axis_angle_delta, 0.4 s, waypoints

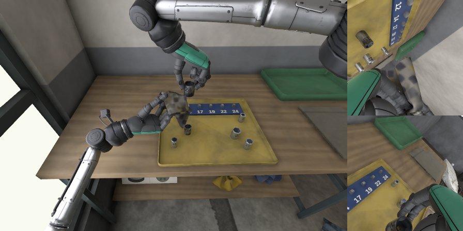R 519 -54 229, 1 2 -100, 23 -97 -1, 25, tips 15 25 124, 23 65 125, 6 65 125, -10 43 56, -22 42 51. L 498 16 196, 29 -63 72, -33 64 69, 0, tips 13 -37 125, 19 -51 126, 3 -50 126, -12 -47 122, -28 -49 109. Base. Head -1 39. Camera 127 -1 488, 71 -1 -70, -1 -100 0

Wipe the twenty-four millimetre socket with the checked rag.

right position: 0.0 0.0 0.1; gripper: 1.0; thumb: 0.2 2.5 -0.8; index: -0.2 -1.4 -0.5; middle: 0.0 -1.1 -0.5; ring: 0.0 0.0 0.0; little: 0.0 0.0 0.0
left position: 0.0 0.2 0.0; rotation: -0.96 -0.01 0.28 1.7; thumb: 0.3 -2.2 -0.8; index: 0.1 1.2 -0.4; middle: 0.1 0.6 -0.3; little: 0.0 -0.1 0.0
head: 0.0 -0.2
